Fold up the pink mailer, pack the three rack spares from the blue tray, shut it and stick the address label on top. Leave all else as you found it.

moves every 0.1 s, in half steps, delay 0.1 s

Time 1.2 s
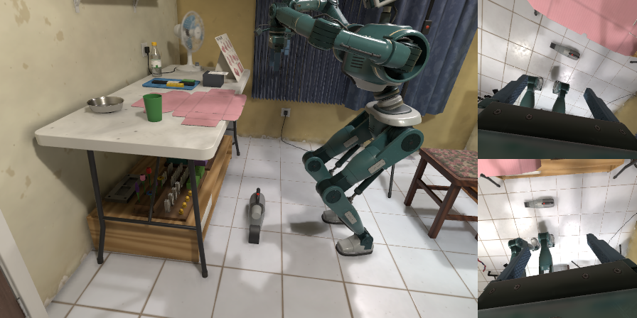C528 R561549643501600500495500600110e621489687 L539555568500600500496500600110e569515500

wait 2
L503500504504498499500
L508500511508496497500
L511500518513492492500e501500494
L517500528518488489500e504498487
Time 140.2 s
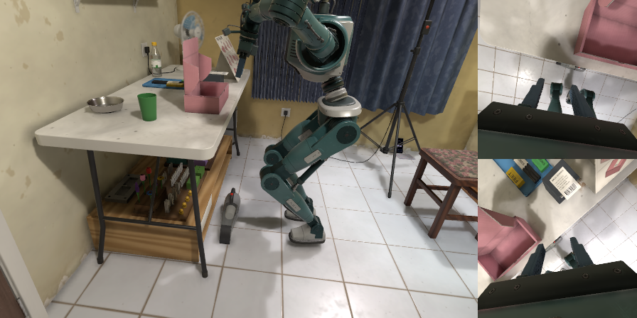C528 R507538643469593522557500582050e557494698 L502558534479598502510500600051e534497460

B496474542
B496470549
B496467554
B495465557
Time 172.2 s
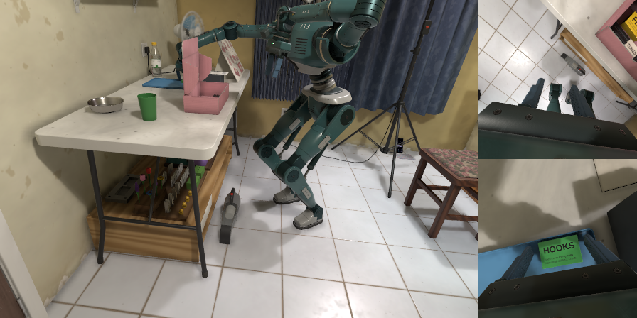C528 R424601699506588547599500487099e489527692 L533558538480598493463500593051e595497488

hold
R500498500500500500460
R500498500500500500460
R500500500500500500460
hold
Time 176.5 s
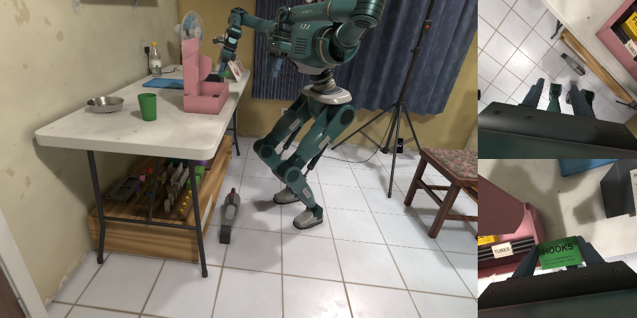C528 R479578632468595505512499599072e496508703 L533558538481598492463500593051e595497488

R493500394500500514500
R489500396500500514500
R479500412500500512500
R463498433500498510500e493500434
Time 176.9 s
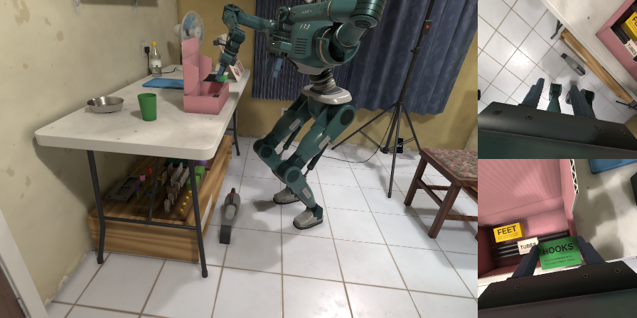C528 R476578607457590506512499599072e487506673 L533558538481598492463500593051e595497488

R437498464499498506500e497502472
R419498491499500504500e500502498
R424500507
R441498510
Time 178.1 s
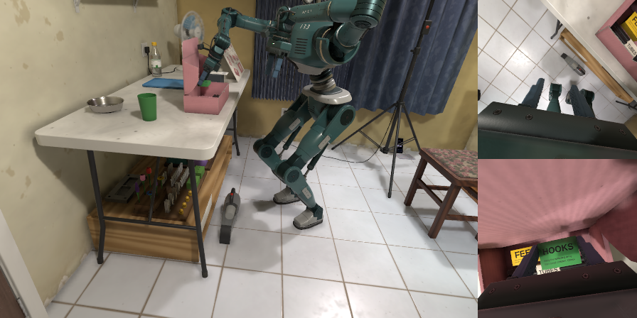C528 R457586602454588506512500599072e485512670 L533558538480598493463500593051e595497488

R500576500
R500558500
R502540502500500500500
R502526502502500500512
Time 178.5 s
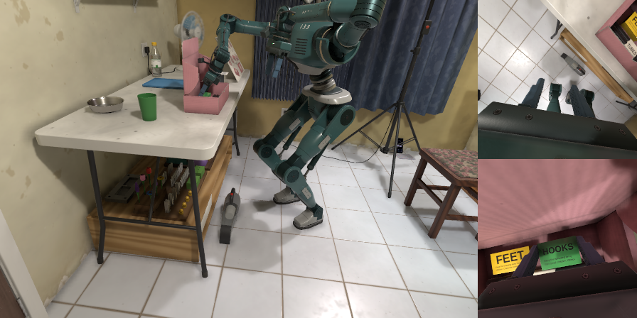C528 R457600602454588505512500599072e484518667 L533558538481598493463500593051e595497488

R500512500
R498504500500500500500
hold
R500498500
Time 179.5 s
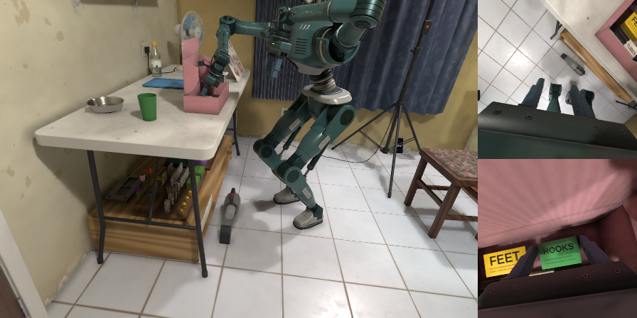C528 R457599602453588506512500599084e484518667 L530559539479597493465499594044e592497488

R502426500e506458511 L414530516498518514500
R512416500e509450515 L404532518499520516500
R525420502e509456517 L402532518497522519500
R552446508500500502500e508466513 L400532519497524519500
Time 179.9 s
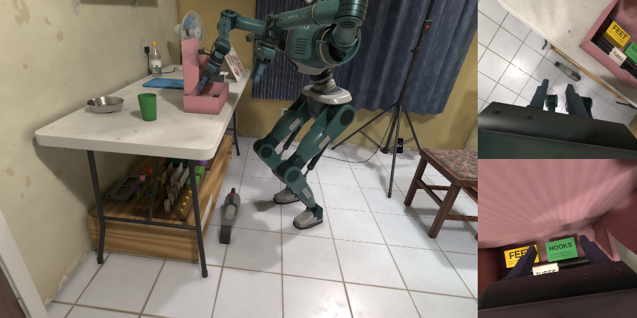C528 R458583602453588506512500599084e486509670 L512565542468595495479498598035e578498491

R575472510501498504460e507474505 L398534519497524519500
R586484516504492501460e505480507 L398534519497522519500
R583482523506484499460e507480515 L402532518497522519500
R566470534511468494466e512476537 L404530518499522518500
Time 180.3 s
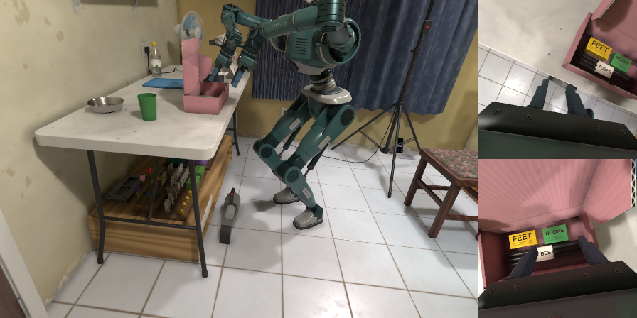C528 R474576605452587505508499600070e487503673 L491572547456590500496498600035e565503496

R550458542514454489469e518474562 L410530517499522516500
R536450547516446487500e525474577 L425524514498518514500
R527448550518442487500 L445516509498512511500
R513446553520440487500 L470508505499506506500
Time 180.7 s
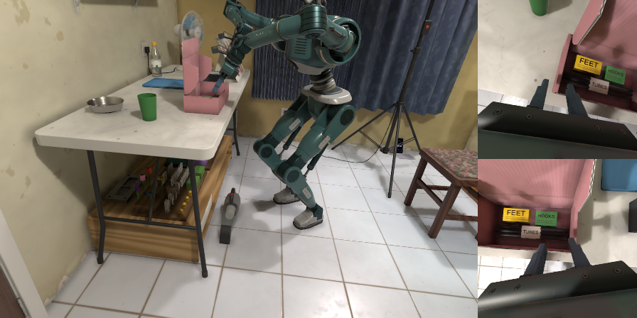C528 R484567614457590499474489596035e493498688 L473578550448585506510500599035e556508501

R499446555520440485500
R483446554520440485500
R468446554520442487500
R452448551518446489500
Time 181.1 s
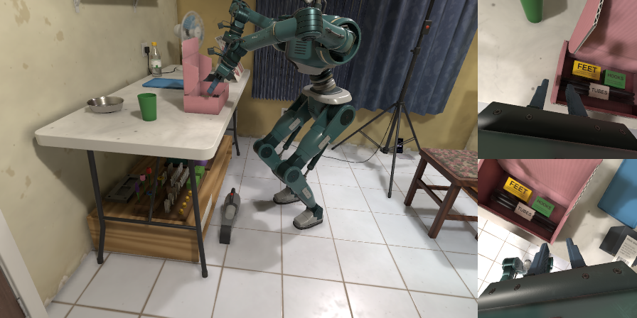C528 R484557624468595495438483577034e498499701 L471579551446584506512500599035e555509501

R439452549516448489500e519504531
R427454549516450489500e511500516
R421458548516452489500e502498502
R416462542515456491500
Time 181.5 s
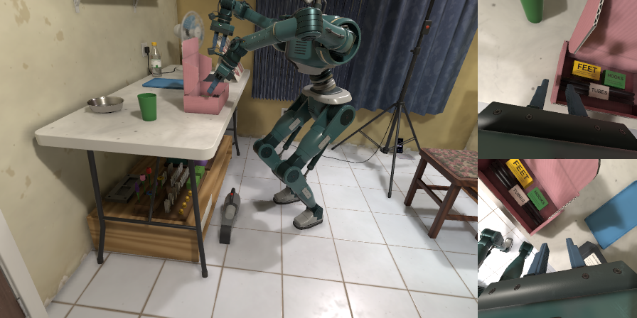C528 R471546634478598497413482545034e502500709 L471579551446584506512500599035e555509501

R417464538513462494500
R432472532511470494500
R451482520508478497500
R471490511504488499500
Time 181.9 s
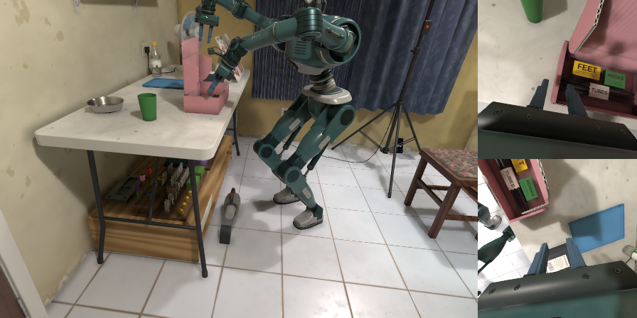C528 R454538643486599501402486516034e500500705 L471579551446584506512500599035e555509501

hold
hold
hold
R499500480500500498500 L498506500
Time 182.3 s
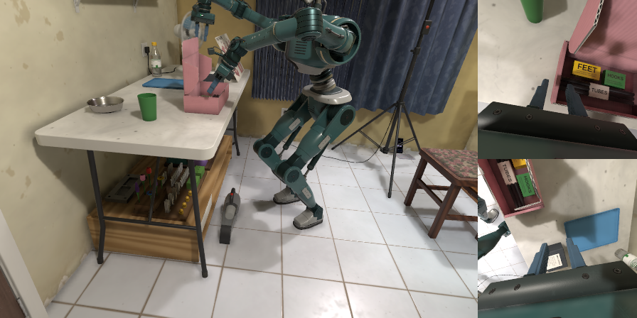C528 R451538644486599501402486512034e500499705 L471579551446584506512500599035e555509501

R499500458501500494500 L498512500
R499502431500500488500 L496520501
R496500414498500488500e471482422 L496524501e493506505
R492500406498498488500e473482413 L498528502
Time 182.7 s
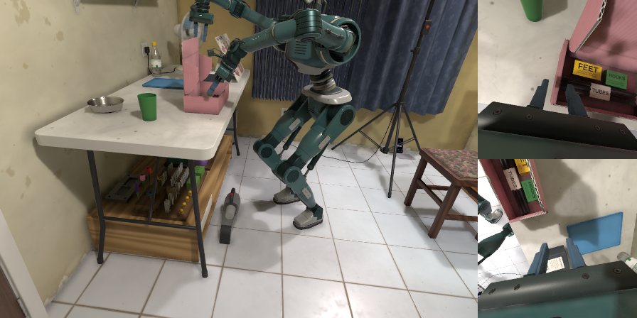C528 R451538636491600502401491512034e496498697 L471581551446584506512500599035e555510502

R492500404499500492500e477488409 L498530502
R491500406499500494500e483494410 L498534500
R491500412 L500532500
R491500418 L500526500
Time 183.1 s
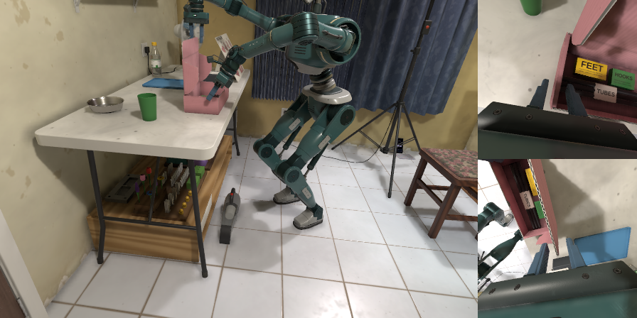C528 R449538614498600501401498512034e491495673 L470589551446584506512500599035e552514503

R491500422 L500522500
R494500438 L500518500
R497502456 L500512500
R496500478
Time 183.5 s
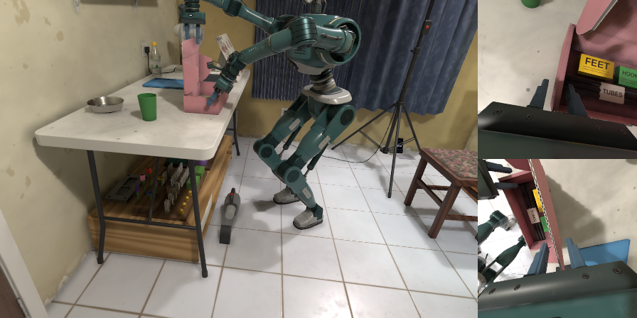C528 R447538599498600501401498512034e490496659 L470593551446584507512500599035e552516503

hold
hold
R500500500498500500466 L500500500500500500466
hold
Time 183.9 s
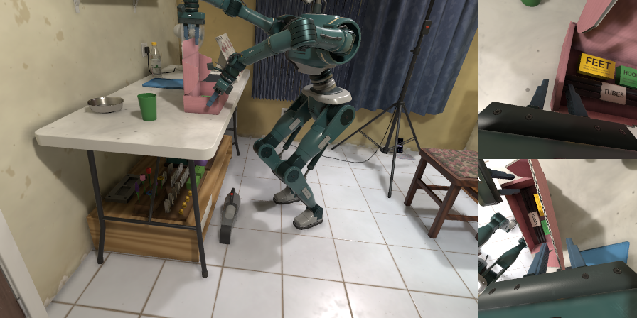C528 R447538597498600501401498512034e490496658 L470593551446584506512500599035e552516503

R500500500500500500500
hold
hold
hold
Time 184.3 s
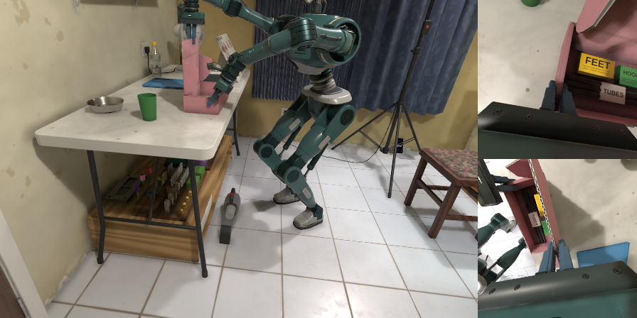C528 R447538597498600500401498512003e490496658 L470593551446584507512500599009e552516503

hold
L500506500
L500512500
hold
hold
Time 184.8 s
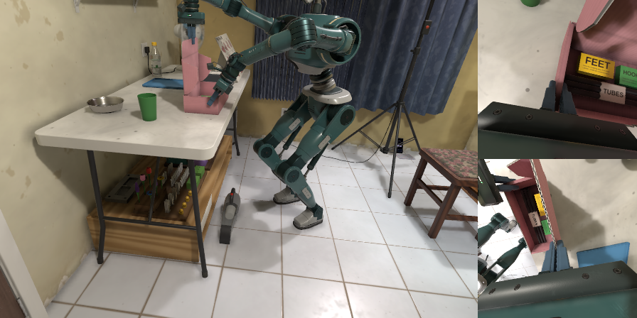C528 R447538597498600500401498512002e490496658 L470593551446584507512500599009e552516503

hold
hold
hold
R496500503
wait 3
R498502500502500512500
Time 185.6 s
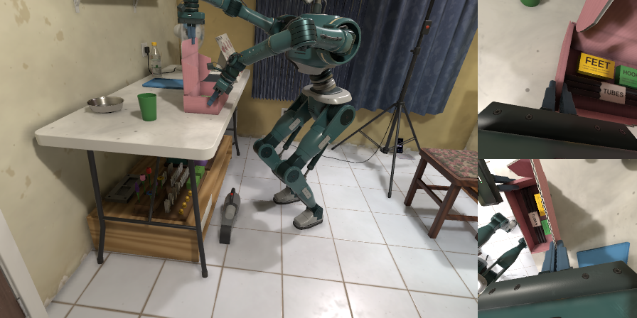C528 R447538597498600500401498512002e490496658 L470593551446584507512500599009e552516503

R496504501502500526500
R494508501505502544500e510472537
R492510501507502556500
R494514501508502561500
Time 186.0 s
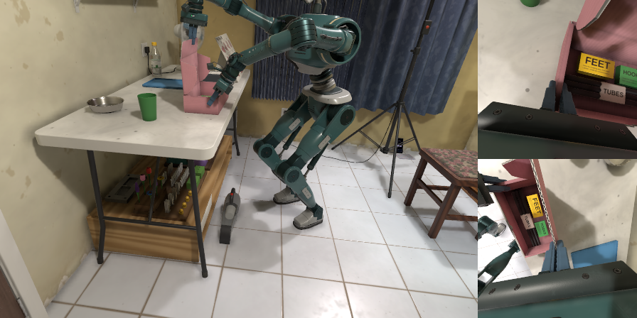C528 R447538597481598502403481511002e491493662 L470593551446584507512500599009e552516503

R494516501509502565500
R496520501509502565500
R498522500509502565500
R498522500509502563500
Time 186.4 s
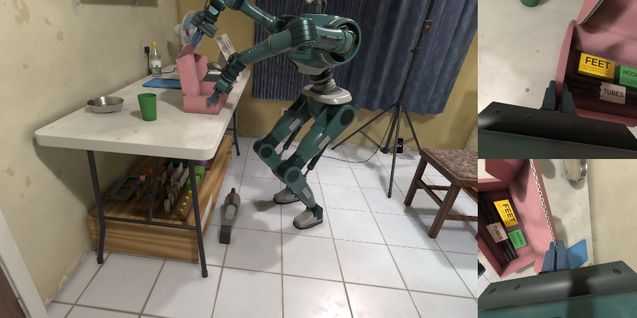C528 R447540597439579506421439509002e494488667 L470593551446584507512500599009e552516503

R498524500508504561500e506492452
R496524501508504560500
R496524501508504558500
R496520501506504548500
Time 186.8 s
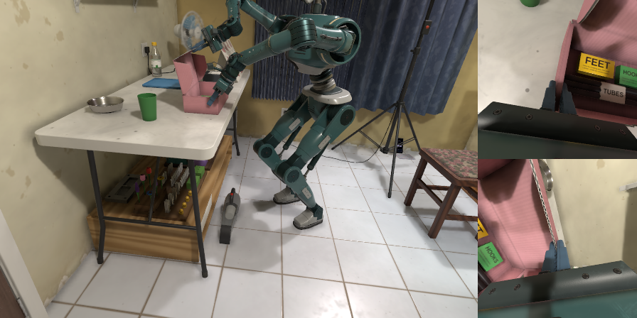C528 R447545597410543509457410505002e495486659 L470593551446584507512500599009e552516503

R496514503505506532500
R498502502501506504500
R500492502498504478500
R502482502494504454500
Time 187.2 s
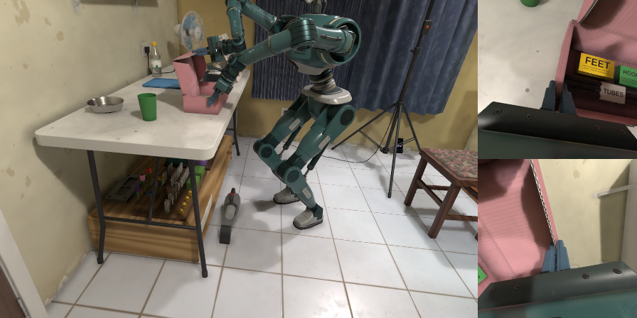C528 R448547597404525510475403502002e494488654 L470593551446584507512500599009e552516503

R504478501492504442500e505476556
R506478501491502437500
R506480499492502440500
R506484499494502450500
